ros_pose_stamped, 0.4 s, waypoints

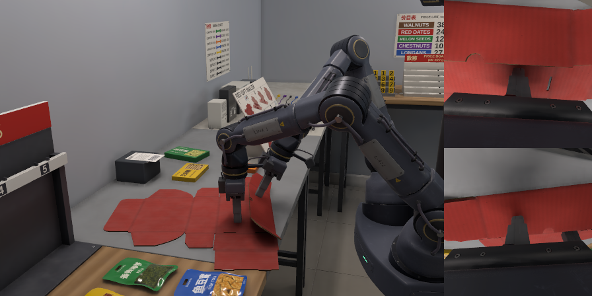R 457 -58 42, 43 1 -90, 0 100 1, 0. L 519 51 15, -4 -1 -100, 0 100 -1, 0. Base. Camera 477 1136 545, 7 -95 -29, -100 -7 -2
right_pose: {position: {x: 0.4573, y: -0.0578, z: 0.0423}, orientation: {x: 0.001, y: 0.975, z: 0.004, w: 0.222}}
right_gripper: {position: 0.0000}
left_pose: {position: {x: 0.5190, y: 0.0513, z: 0.0153}, orientation: {x: -0.002, y: -1.000, z: 0.003, w: 0.018}}
left_gripper: {position: 0.0000}
base: {forward: 0.0000, left: 0.0000, turn_left: 0.000}

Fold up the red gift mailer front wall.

right_pose: {position: {x: 0.4450, y: -0.0642, z: 0.0449}, orientation: {x: 0.004, y: 0.978, z: -0.002, w: 0.208}}
right_gripper: {position: 0.0002}
left_pose: {position: {x: 0.5169, y: 0.0515, z: 0.0084}, orientation: {x: -0.003, y: -1.000, z: 0.001, w: 0.028}}
left_gripper: {position: 0.0003}
base: {forward: 0.0002, left: 0.0000, turn_left: 0.000}
